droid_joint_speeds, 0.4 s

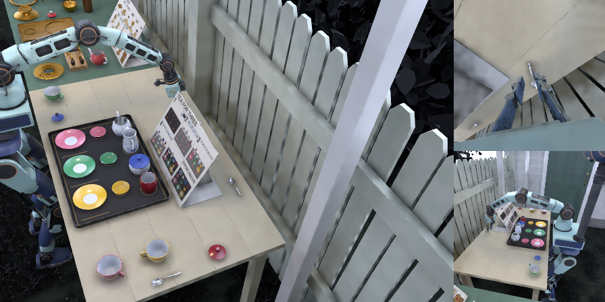R joints -3 70 -17 55 13 42 18, 752 -98 75, 24 -14 -96, 47 88 -1, 28. Torso joints 401. Base. Camera 126 -1606 1443, 36 61 -70, 90 -44 9

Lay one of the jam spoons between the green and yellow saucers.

[0.01, 0.12, 0.00, -0.16, 0.00, 0.03, 0.02, 0.82, 0.000, 0.000, 0.000, 0.000]
